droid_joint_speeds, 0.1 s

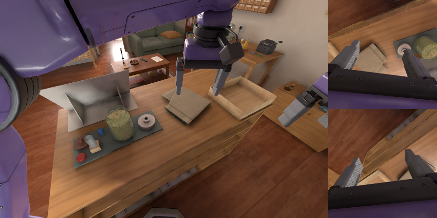R joints 169 75 51 113 15 -163 112, 346 -356 1189, 0 0 -100, 0 100 0, 94. L joints 153 -8 56 63 21 -116 92, 417 -79 1229, 0 0 -100, 0 100 0, 94. Torso joints 721. Base. Head 2 46. Camera 131 3 1438, 70 3 -72, 4 -100 0

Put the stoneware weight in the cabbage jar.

[0.02, 0.00, -0.01, 0.01, 0.01, -0.01, 0.01, 0.00, 0.01, 0.01, 0.00, 0.02, 0.00, 0.01, 0.00, 0.00, 0.000, 0.000, 0.000, 0.56, 0.00, 0.00]
